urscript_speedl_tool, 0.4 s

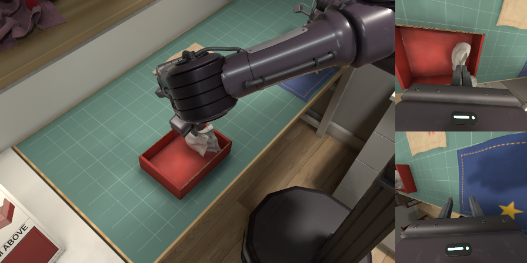R 370 887 1020, -39 85 -36, 54 53 66, 40. L 18 869 675, 18 96 20, 64 -27 72, 3. Base. Camera 979, 2 79 61, 100 -3 0

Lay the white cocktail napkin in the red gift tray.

speedl(in_tool([0.000, -0.001, 0.000, 0.00, 0.00, 0.00]), a=5) # right
rq_move(161) # right
speedl(in_tool([0.000, -0.074, 0.023, -0.24, 0.00, 0.00]), a=5) # left
rq_move(255) # left
set_base([0.000, 0.000, 0.000])
